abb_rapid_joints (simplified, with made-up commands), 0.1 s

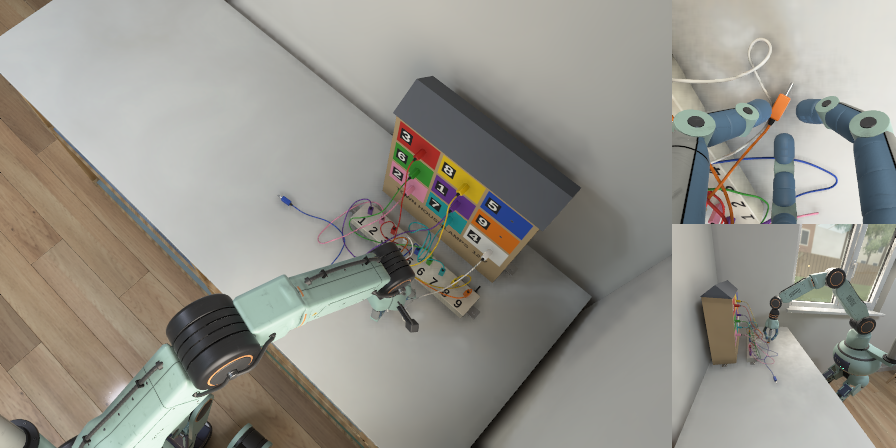R joints 21 33 82 6 49 -151, 536 -213 41, 10 -3 -99, -59 80 -8, 25, tips 0 -20 146, 17 10 146, -18 11 146. Torso joints 166. Base. Camera 191 -310 1284, 32 21 -92, 58 -81 1
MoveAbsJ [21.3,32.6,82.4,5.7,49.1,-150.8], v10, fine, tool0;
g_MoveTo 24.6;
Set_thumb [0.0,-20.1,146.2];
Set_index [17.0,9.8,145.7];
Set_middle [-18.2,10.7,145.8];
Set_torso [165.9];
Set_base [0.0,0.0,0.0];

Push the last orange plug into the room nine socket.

MoveAbsJ [21.0,34.3,82.5,5.8,47.0,-150.8], v150, fine, tool0;
g_MoveTo 26.7;
Set_thumb [0.0,-22.1,147.0];
Set_index [18.6,10.5,146.8];
Set_middle [-18.9,11.1,146.3];
Set_base [0.3,0.0,0.0];
